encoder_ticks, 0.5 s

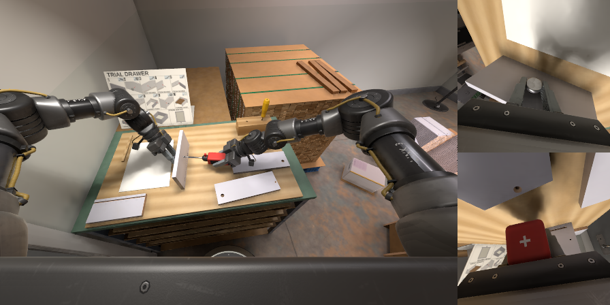R joints 86 17 -123 93 -7 4 -101, 522 54 947, 5 76 -64, -100 6 0, 42. L joints 90 39 -111 85 -57 31 56, 521 239 962, -23 -46 -86, 96 5 -28, 30. Torso joints 823. Base. Head 0 52. Camera 125 0 1512, 61 0 -79, 0 -100 0
3022,2240,649,3109,1969,2094,894,42,3076,2494,780,3015,1398,2403,2688,30,823,0,0,2048,2048,2640

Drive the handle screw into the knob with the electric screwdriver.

3022,2225,650,3097,1969,2116,888,32,3070,2492,787,3018,1411,2403,2691,0,823,0,0,2048,2048,2640
